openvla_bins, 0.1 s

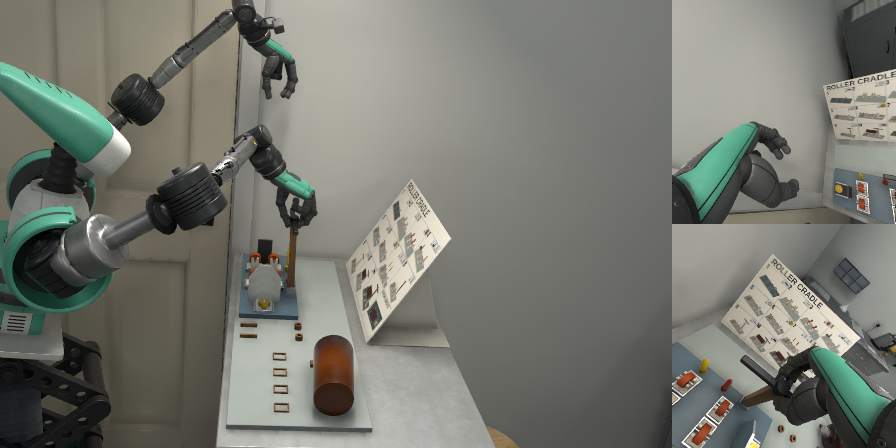R -96 -4 1603, -9 92 37, 97 0 24, 11, tips 14 33 123, 24 61 125, 7 58 123, -10 43 56, -22 42 51. L -142 -318 1693, -10 93 35, -71 19 -68, 37, tips 15 -21 124, 24 -73 125, 6 -73 125, -10 -40 66, -22 -39 59. Base. Camera 1648, 10 -93 -35

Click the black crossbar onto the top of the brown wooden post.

128 128 128 128 128 128 0 128 128 128 128 128 128 128 128 128 128 128 128 128 128 128 128 128 128 128 128 128 99 128 128 128 128 128 128 128 128 128 128 128 128 128 128 128 128 128 128
